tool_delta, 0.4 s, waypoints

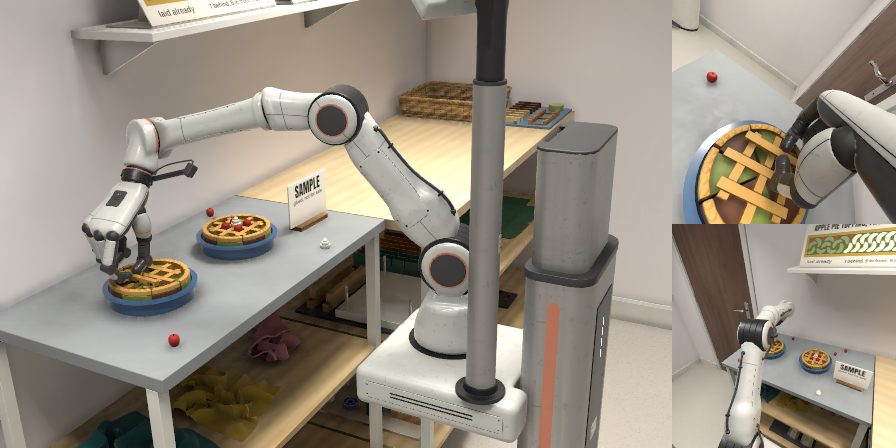R -437 651 1445, 4 100 -3, -49 -1 -87, 0, tips 25 52 154, 26 80 157, 9 64 89, -15 60 80, -31 59 73. Base. Camera 1564, -1 35 94, 100 4 0

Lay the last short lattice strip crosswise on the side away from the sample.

R500504501t501507497i501493497m500500500r500500500l501499500 B500500500
